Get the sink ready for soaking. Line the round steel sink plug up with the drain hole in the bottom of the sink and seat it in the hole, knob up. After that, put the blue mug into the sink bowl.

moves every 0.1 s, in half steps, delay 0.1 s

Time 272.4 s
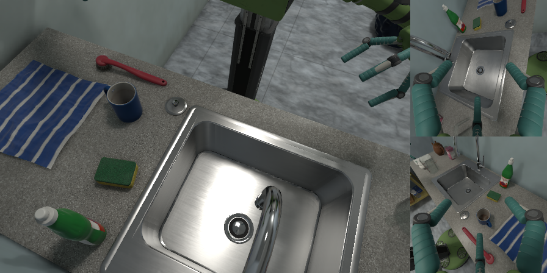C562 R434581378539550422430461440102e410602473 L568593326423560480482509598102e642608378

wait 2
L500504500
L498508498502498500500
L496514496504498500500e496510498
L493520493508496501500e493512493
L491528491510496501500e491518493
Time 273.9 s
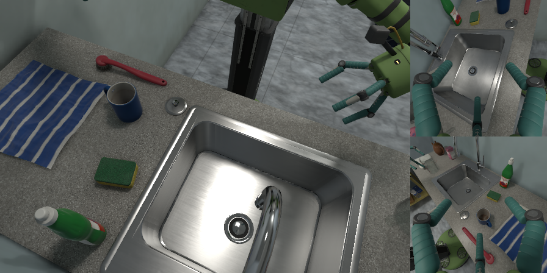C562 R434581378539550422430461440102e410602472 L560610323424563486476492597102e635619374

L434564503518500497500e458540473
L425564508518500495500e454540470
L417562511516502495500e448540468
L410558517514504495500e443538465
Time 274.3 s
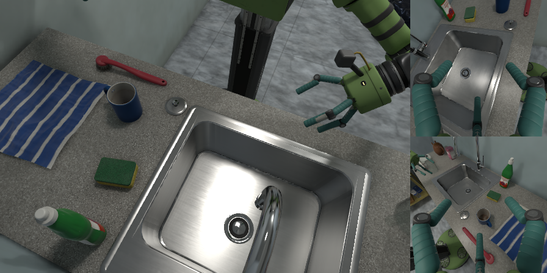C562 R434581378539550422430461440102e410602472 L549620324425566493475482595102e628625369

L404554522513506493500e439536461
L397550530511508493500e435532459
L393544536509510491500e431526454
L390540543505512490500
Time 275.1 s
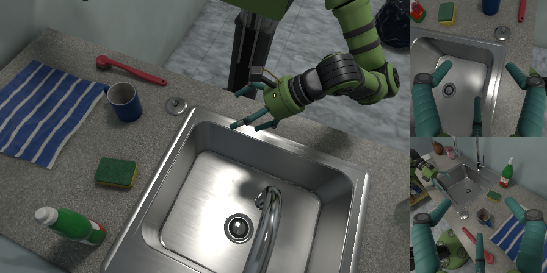C562 R434581378539550422430461440102e410601473 L516635335432573506483477596102e605633355

L407522563489516487500e423490454
L413520563485516487500e425484456
L421518562483516489500e427478458
L431516561479516488500e431474460
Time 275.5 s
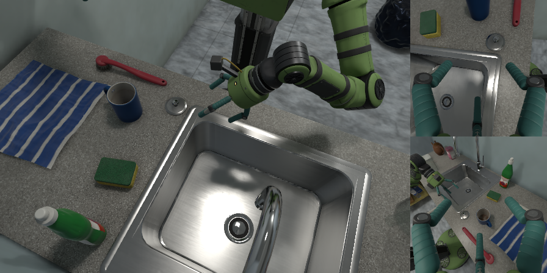C562 R434581378539550422430461440102e410601473 L501639345439579507490484598102e593631347

L439516557479514490500e435472465
L448518554477514490500e436468467
L456518549477512490500e442466469
L462518543477512490500e446464472
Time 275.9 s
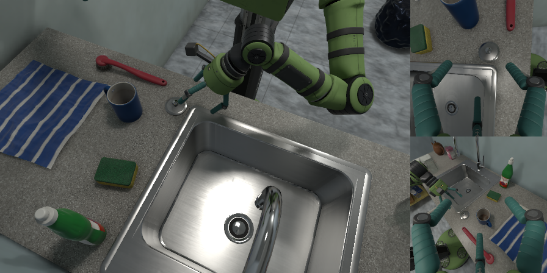C562 R434581378539550422430461440102e410602472 L490642354445583501498497600102e582626341

L471518538477512492500e450464476
L477518532477510492500e455466480
L482516527478510494500e459466483
L486514521478508494500e463468485
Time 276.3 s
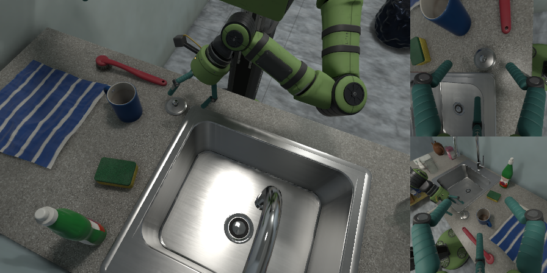C562 R434581378539550422430461440102e410601473 L485645360449586493504510599102e574620338

L489514517480508494500e469470485
L491512513484506495500e471474490
L493512509486506497500e479476490
L496508506488504497500e485482493
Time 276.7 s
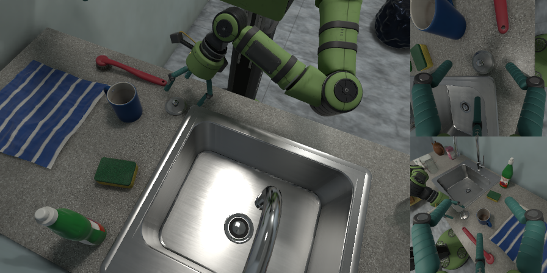C562 R434581378539550422430461440102e410602473 L484647363451586486509521597102e569615336

L498506504e488486495
L500504504494502500500e492490497
hold
hold
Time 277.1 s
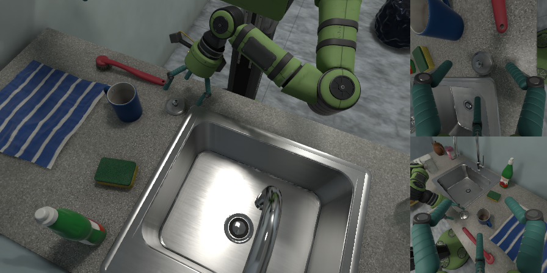C562 R434581378539550422430461440102e410602473 L483648364451586483511526596102e567613335

hold
L496506498500500500460
L492516497500500500460
L482532495500500498460
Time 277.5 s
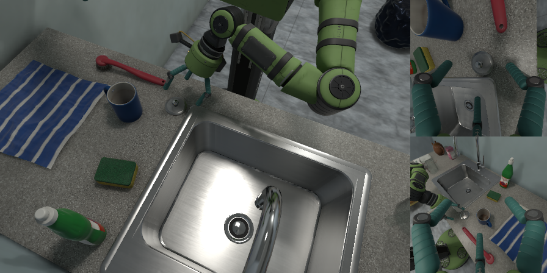C562 R434581378539550422430461440102e410602473 L483648364451585482511526596093e567614335

L475542492500500498460
L473544490500500500479
L477540492
L482532495
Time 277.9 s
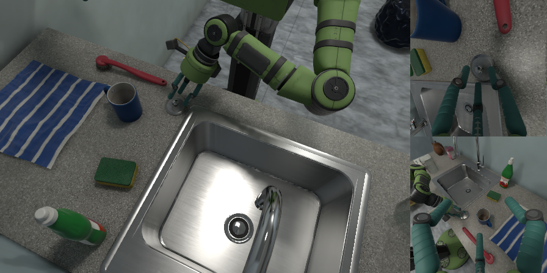C562 R434581378539550422430461440102e410602473 L479655363452586482511526596039e566617337

L486522497
L492512497
hold
hold
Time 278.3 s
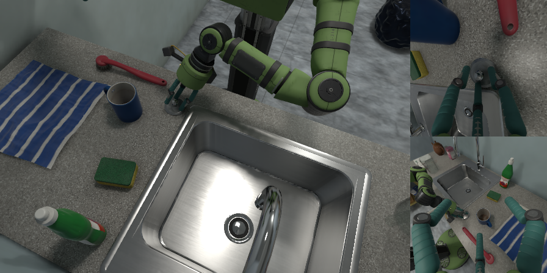C562 R434581378539550422430461440102e410601473 L477658362451585482511526596039e565618337

hold
L500506498500500498490
L500506498500500498490
L500506498500500498490
L500504500500500500490
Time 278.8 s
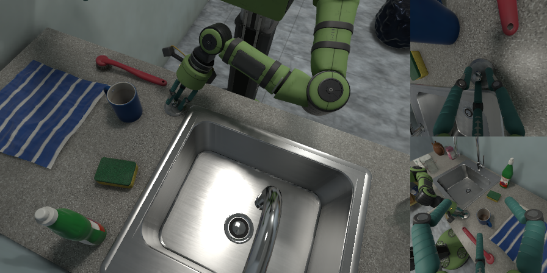C562 R434581378539550422430461440102e410602473 L477658362451586482511526596027e565618337

L500502500500500500485
hold
hold
hold
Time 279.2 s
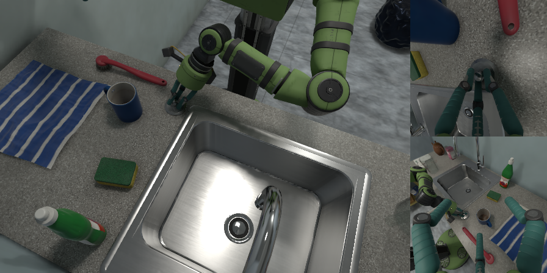C562 R434581378539550422430461440102e410602473 L477658362451586482511526596021e565618337

hold
hold
L500490500
L502476498502498500500
L507448487502494500500
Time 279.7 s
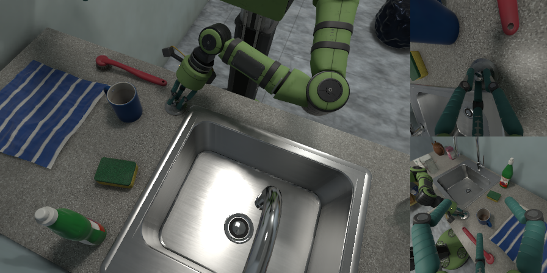C562 R434581378539550422430461440102e410602473 L477658362452586482511526596020e565618337

L515426469500486500500
L533424438500480500500
L549438412500474500500
L563464387500470500500
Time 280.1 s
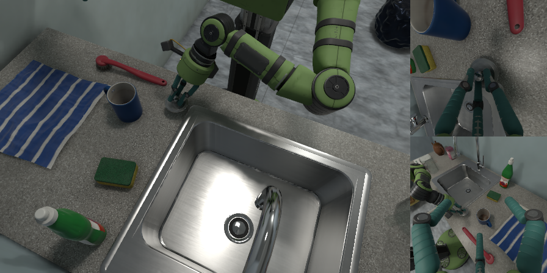C562 R434581378539550422430461440102e410602473 L480647356453586479504526597020e568612334

L570482377500470500500
L570496373498470500500
L570504375498470500500
L570512375498470500500
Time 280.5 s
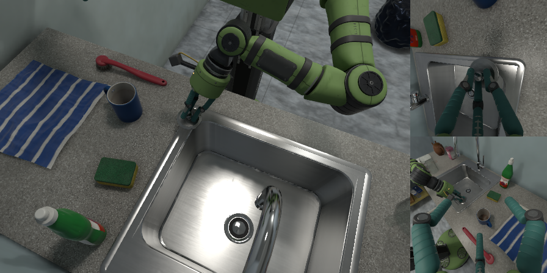C562 R434581378539550422430461440102e410602473 L491644337457586472488526596020e583608333

L570522377500468500500
L570534379500468500500
L568546383500468500500e555498512
L563558387498470500500e545504514
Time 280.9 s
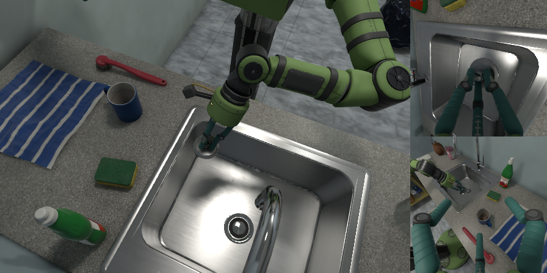C562 R434581378539550422430461440102e410602473 L502648317463586465471525592020e594608335

L561570393498470500500e533508513
L558582398500470500500
L556590404500470500500
L553598410500470500500
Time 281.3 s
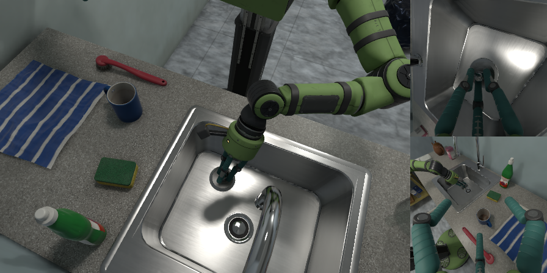C562 R434581378539550422430461440102e410602473 L512659299469586459456525586020e598610337

L549602416498470500500
L542600425498472500500
L535592437498474500500
L528572454500480500500
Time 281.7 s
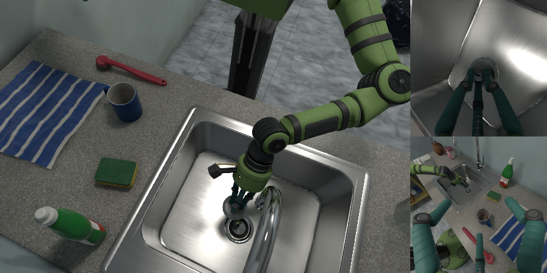C562 R434581378539550422430461440102e410602473 L520676285477586454442526578020e597615339

L519550469500486500500
L509526485
hold
hold
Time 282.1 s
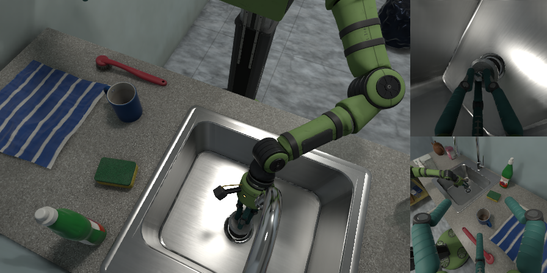C562 R434581378539550422430461440102e410602473 L524684280480586453436526573020e594618339

hold
L500514500
L500528500
L502556498
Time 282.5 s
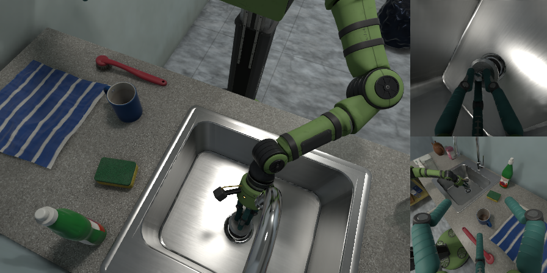C562 R434581378539550422430461440102e410602473 L524686280480586453436526573020e594618340

L502574498
L502576498
L502564500
L500546500
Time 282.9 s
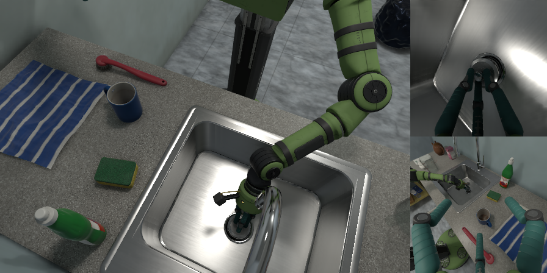C562 R434581378539550422430461440102e410602473 L524697279481586453436526573020e591623341

L502536500
L500530500
L500526498
L502522500
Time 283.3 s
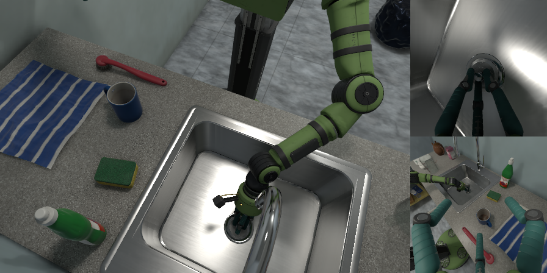C562 R434581379539550422430461440102e410601473 L524701279480585452436526573020e589625342

hold
hold
hold
L504512502
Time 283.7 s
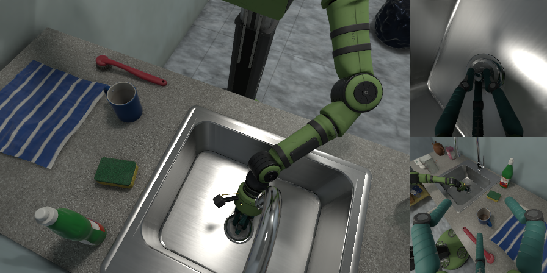C562 R434581379539549422430461440102e410602473 L524701279480585451436526573020e589625342

L504504502
L504500502
L504498502
hold
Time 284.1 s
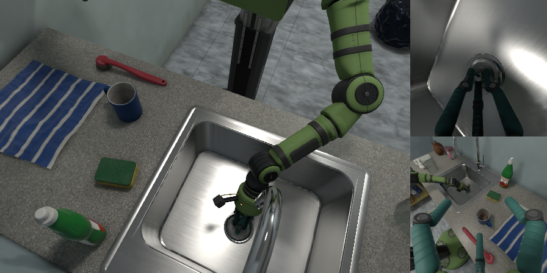C562 R434581378539550422430462440102e410602472 L524701279480586452437526573020e589625342

L502496500
hold
hold
hold
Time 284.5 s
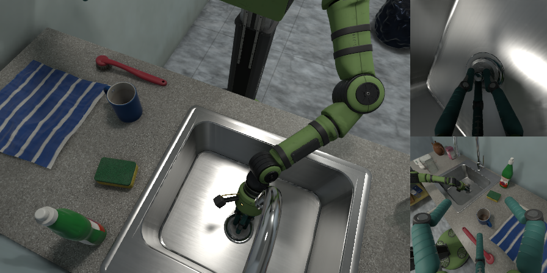C562 R434581378539550422430461440102e410602472 L524701279481586453437526573020e589625342

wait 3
L500500502
L502508502
L502516502
L504524502
L502526502500500500500
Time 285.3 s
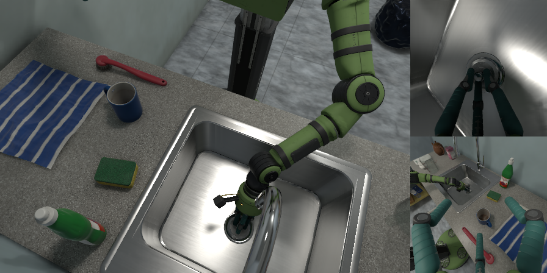C562 R434581378539550422430461440102e410602472 L524701279480586452436526573020e589625342

hold
hold
hold
L502516502
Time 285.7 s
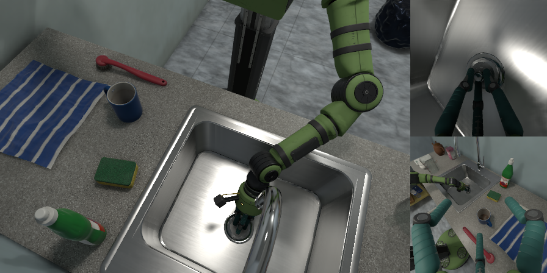C562 R434581379539549422430461440102e410602473 L524701279480585451436526572020e589626343

L502508502
L502502502
L502500502
hold
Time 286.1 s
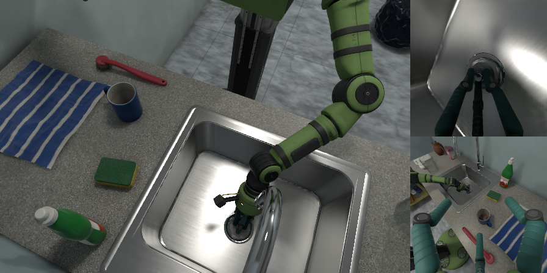C562 R434581378539550422430462440102e410602472 L524701279480585452436526573020e590625342

hold
L502500502
hold
hold
L500500500500500500511
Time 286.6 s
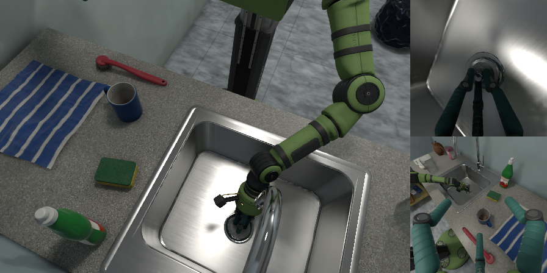C562 R434581378539550422430461440102e410602472 L524701280480586452436526573020e590625342

hold
hold
hold
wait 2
L502490504
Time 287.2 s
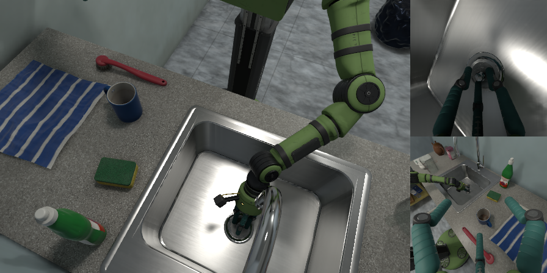C562 R434581378539550422430461440102e410602472 L524701280480586452436526573031e590625342

L501474508
L501442516e531470490
L494412524502504504503
L485388535504506504500
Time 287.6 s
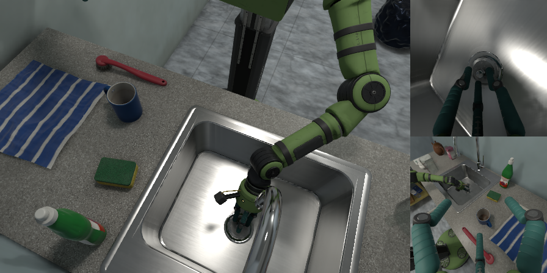C562 R434581378539550422430461440102e410602472 L524694282480586452437526573033e594622341

L474374544506510506500
L460370551505512508500
L451372556505514508503
L443374560505514508500
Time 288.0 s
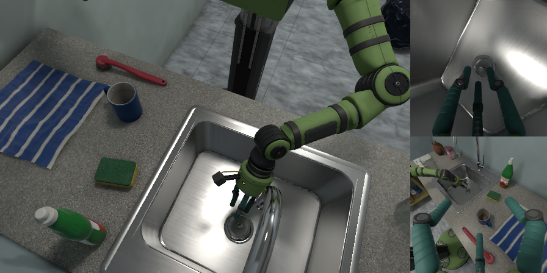C562 R434581378539550422430461440102e410602472 L519673290474586456440521577037e599614339

L441374561505514508500
L439376563505512508500
L435380565505512508504
L428388570505514508500e462466477
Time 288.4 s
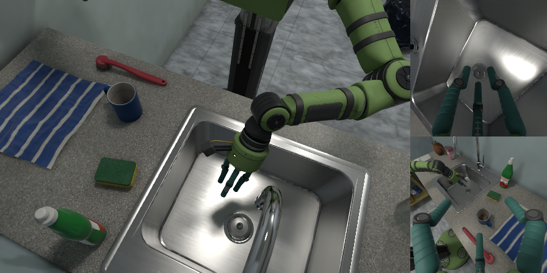C562 R434581378539550422430461440102e410602472 L510653300466585460445516582041e597609337

L422398578505514508500
L415410583505514508500
L408424591505514508504
L404436595505512508500
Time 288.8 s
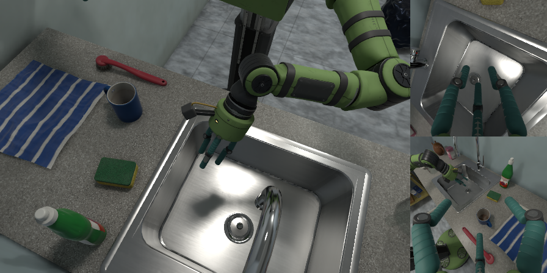C562 R434581378539550422430461440102e410602472 L496638313459585466451512586045e588605333

L400450598507512509500
L396462602507512511500
L394472602505514510504
L393484604505514510500
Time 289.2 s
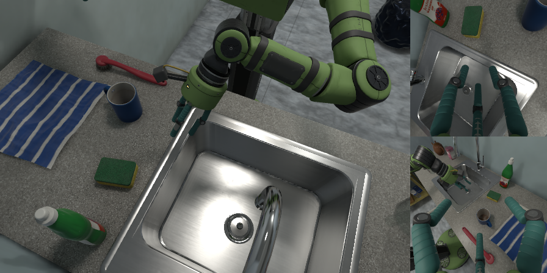C562 R434581378539550422430461440102e410602472 L480630329453583472456506590049e572604332

L394492602505514508500
L400498598505512508500
L409500589503512508500
L428502568504508506500
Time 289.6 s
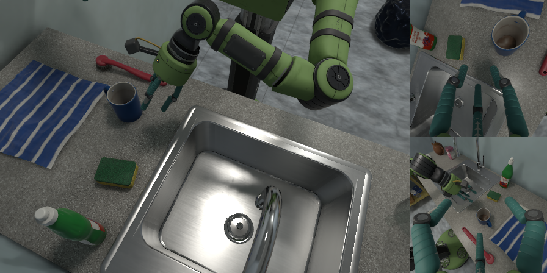C562 R434581378539550422430461440102e410602472 L463629345447582477463502593049e555606335

L450502548502506504500
L474502526
hold
hold
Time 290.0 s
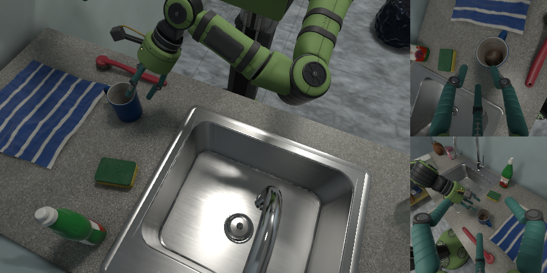C562 R434581378539550422430461440102e410602472 L456630351446581479465501594049e549606337

hold
L509504491
L522510480500498498500
L544520457498494496500
L565530439498490494500
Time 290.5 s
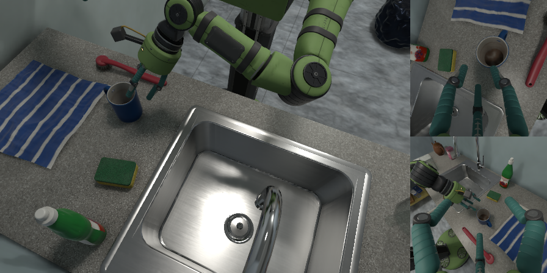C562 R434581378539550422430461440102e410602472 L458631350446581479465501594049e552607336

L585540419497488492500
L596546407497486490497
L602550402495486488500
L602552402495484488495
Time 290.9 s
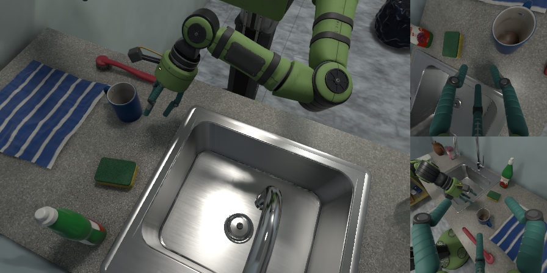C562 R434581378539550422430461440102e410602472 L471637337451583474459504591046e566609333

L602556402495484488500
L602558404497484488500e592500501
L600562404497484488500e588498505
L600566406497484488495
